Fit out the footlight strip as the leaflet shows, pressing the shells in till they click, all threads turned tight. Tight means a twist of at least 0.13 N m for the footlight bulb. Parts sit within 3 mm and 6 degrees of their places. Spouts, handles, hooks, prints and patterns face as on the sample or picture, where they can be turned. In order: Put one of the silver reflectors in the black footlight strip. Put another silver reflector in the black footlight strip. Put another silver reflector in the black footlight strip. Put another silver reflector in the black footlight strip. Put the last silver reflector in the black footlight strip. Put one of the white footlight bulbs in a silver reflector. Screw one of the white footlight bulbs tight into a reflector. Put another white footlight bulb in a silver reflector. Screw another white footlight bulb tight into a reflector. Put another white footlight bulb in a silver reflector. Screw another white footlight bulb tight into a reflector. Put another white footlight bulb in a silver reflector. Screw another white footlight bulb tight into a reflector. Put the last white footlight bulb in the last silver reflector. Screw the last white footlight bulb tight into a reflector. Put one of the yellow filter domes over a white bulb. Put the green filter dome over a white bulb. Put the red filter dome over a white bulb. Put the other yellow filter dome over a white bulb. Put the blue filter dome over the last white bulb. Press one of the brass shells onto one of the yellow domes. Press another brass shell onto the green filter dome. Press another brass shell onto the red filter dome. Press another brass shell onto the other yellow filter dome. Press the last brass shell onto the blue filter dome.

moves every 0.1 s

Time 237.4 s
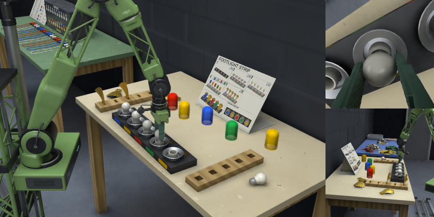C527 R496730623500600500470500595043e443564617

hold
hold
R500500501500499500512
hold
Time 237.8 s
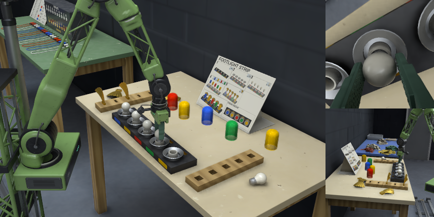C527 R496730623500600500469500595050e443564617

R500500500
hold
R500500500500491500500
R500500500500475500500
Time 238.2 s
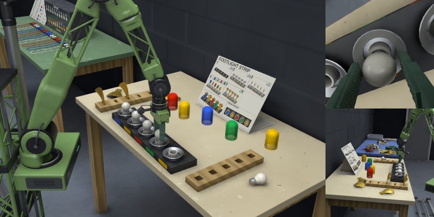C527 R496730623500600500459500591055e443564617

R500500500500464500500
R500500500500461500500
R500500500500461500500
R500500500500460500500
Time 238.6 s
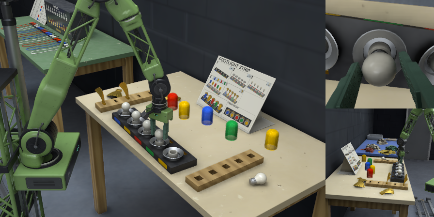C527 R496730623500600500415500553055e443564617

R500500500500460500500
R500500500500461500500
R500500500500461500500
R500500500500460500500
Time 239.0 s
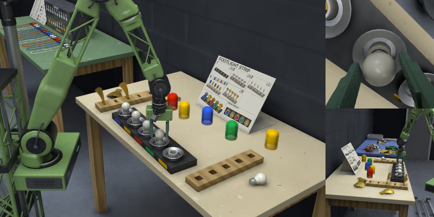C527 R496730623500600500400500495055e443564617

R500500500500460500500
R500500500500460500500
R500500500500461500500
R500500500500461500500
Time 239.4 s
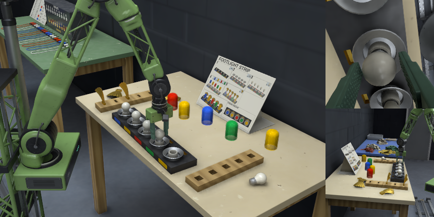C527 R496730623500600500421500439055e443564617

R500500500500460500500
R500500500500460500500
R500500500500461500500
R500500500500461500500
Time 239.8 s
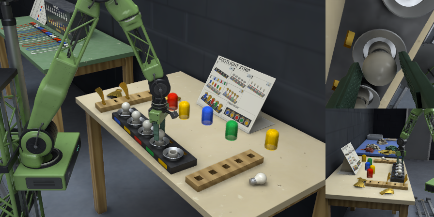C527 R496730623500600500469500405055e443564617

R500500500500460500500
R500500500500460500500
R500500500500461500500
R500500500500461500500
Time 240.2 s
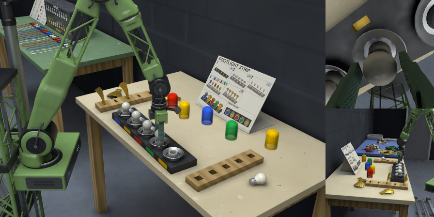C527 R496730623500600500529500404055e443564617

R500500500500460500500
R500500500500460500500
R500500500500460500500
R500500500500460500500
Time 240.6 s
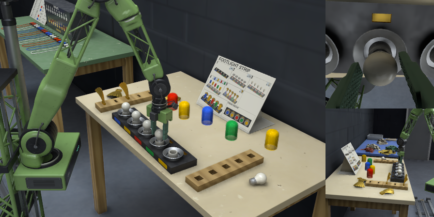C527 R496730623500600500579500438055e443564617

R500500500500461500500
R500500500500461500500
R500500500500460500500
R500500500500460500500
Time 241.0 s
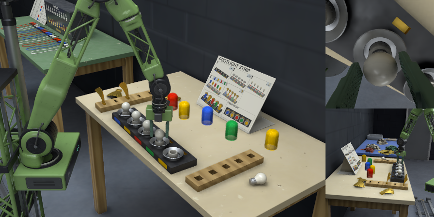C527 R496730623500600500600500494055e443564617

R500500500500461500500
R500500500500461500500
R500500500500460499500
R500500500500460499500
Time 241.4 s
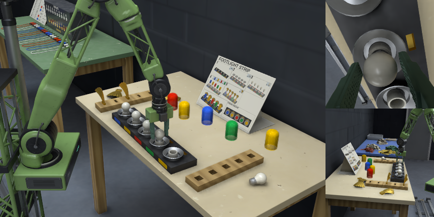C527 R496730623500600500585500552055e443564617

R500500500500470500500
R500500500500486500500
hold
hold
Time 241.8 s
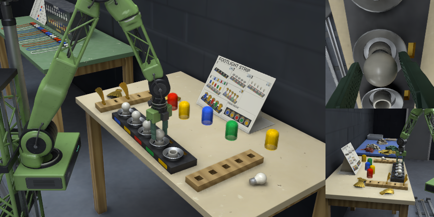C527 R496730623500600500573500568055e443564617

hold
R500500500500500500486
hold
hold
hold
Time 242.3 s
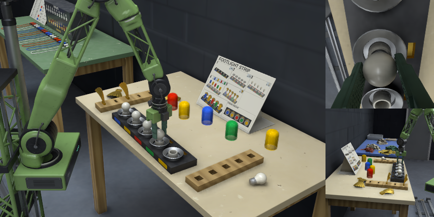C527 R496730623500600500573500568043e443564617

R500500500500509500500
R500500500500525501500
R500500500500536501500
R500500499500540500500
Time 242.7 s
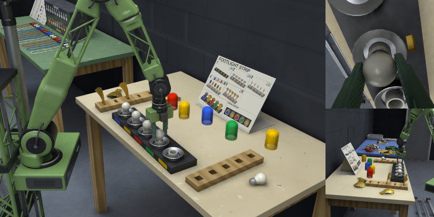C527 R496730623500600500588500548043e443564617

R500500499500540500500
R500500499500539500500
R500500500499539500500
R499500500500540500500
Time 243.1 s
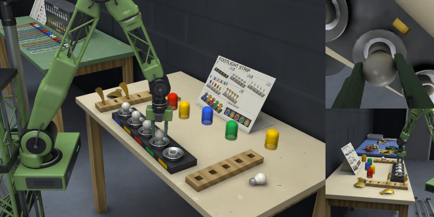C527 R496730623500600500599500490043e443564617

R499500500500540500500
R499500499500540501500
R499500499500539501500
R499500500500539500500
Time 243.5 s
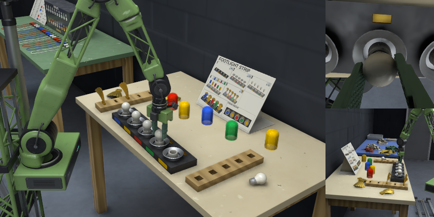C527 R496730623500600500571500429043e443564617

R499500500500540500500
R499500500500540501500
R499500500500540501500
R499500500500539500500
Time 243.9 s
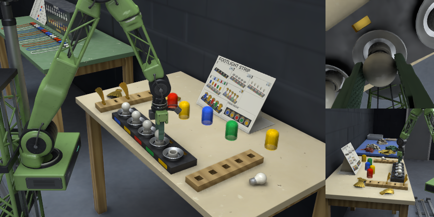C527 R496730623500600500517500401043e443564617

R499500500500539500500
R499500500500540500500
R499500500500540500500
R499500500501539501500
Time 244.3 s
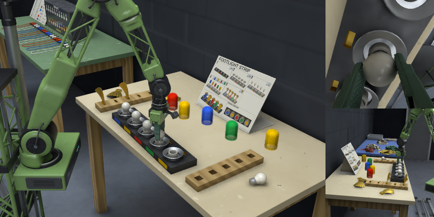C527 R496731623501600500458500409043e443564617

R499500500501539501500
R499500501500540500500
R499500501500540500500
R499500501500540500500
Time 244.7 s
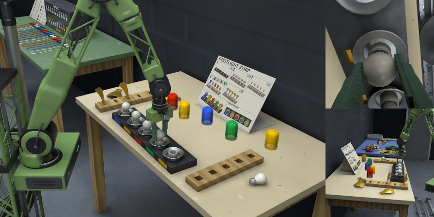C527 R496731622500600500414500449043e443565617

R499500501500540500500
R499500501500539500500
R499500501500539500500
R500500501501540500500
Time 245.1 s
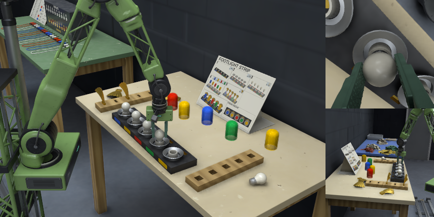C527 R496731622500600500400500507043e443565617

R500500501501540500500
R500500501500539500500
R500500501500539500500
R500500501500540500500
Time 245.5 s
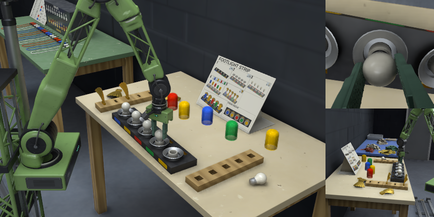C527 R496731622500600500422500562043e443565617

R500500501500540500500
R500500501500540500500
R500500501500531500500
R500500500500514500500
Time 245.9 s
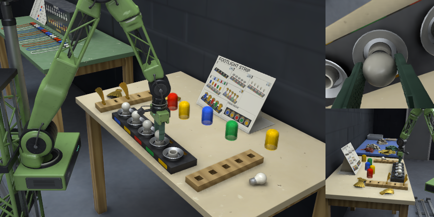C527 R496731623500600500467500594043e444565617

hold
hold
R500500501500500500512
hold
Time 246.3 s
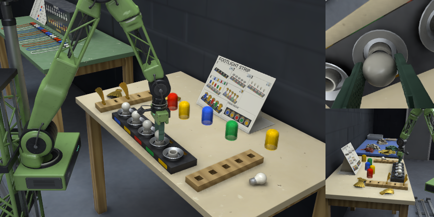C527 R496731623500600500470500595043e444565617

hold
hold
R500500500500497500500
R500500500500483500500
